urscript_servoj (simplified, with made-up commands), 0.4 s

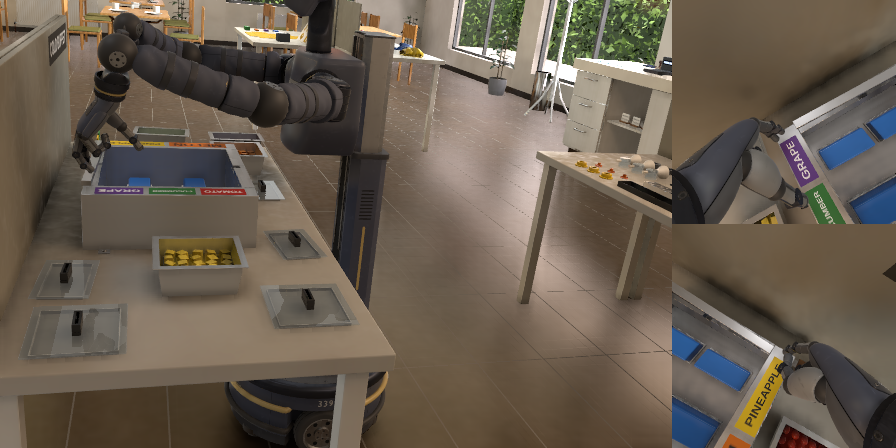R joints 92 8 -71 69 80 -93 63, 572 53 186, -42 20 -88, 90 6 -42, 0, tips 32 78 94, 29 110 122, 5 40 64, -10 37 59, -22 37 54. L joints 97 56 -75 52 92 -97 2, 576 475 187, -42 -21 -88, -91 4 42, 93, tips 17 5 125, 24 -106 124, 6 -101 126, -10 -39 64, -21 -38 59. Torso joints 597. Base. Camera 503 1902 576, -26 -90 -34, -96 25 9
right: servoj([1.6137, 0.1420, -1.2380, 1.2096, 1.4023, -1.6299, 1.1006])
right: rq_move(255)
right: set_thumb([0.032, 0.078, 0.094])
right: set_index([0.029, 0.110, 0.122])
right: set_middle([0.005, 0.040, 0.064])
right: set_ring([-0.010, 0.037, 0.059])
right: set_little([-0.022, 0.037, 0.054])
left: servoj([1.6856, 0.9763, -1.3133, 0.9015, 1.6135, -1.6856, 0.0289])
left: rq_move(8)
left: set_thumb([0.017, 0.005, 0.125])
left: set_index([0.024, -0.106, 0.124])
left: set_middle([0.006, -0.101, 0.126])
left: set_ring([-0.010, -0.039, 0.064])
left: set_little([-0.021, -0.038, 0.059])
set_torso([0.597])
set_base([0.000, 0.000, 0.0000])

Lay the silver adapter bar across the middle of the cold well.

right: servoj([1.6118, 0.1549, -1.2356, 1.2280, 1.4040, -1.6336, 1.1057])
left: servoj([1.6847, 0.9769, -1.3127, 0.9075, 1.6136, -1.6847, 0.0342])
left: rq_move(13)
left: set_thumb([0.015, 0.004, 0.124])
left: set_index([0.024, -0.097, 0.125])
left: set_middle([0.006, -0.097, 0.125])
left: set_ring([-0.010, -0.040, 0.066])
left: set_little([-0.021, -0.039, 0.060])
set_base([0.000, 0.000, -0.0001])
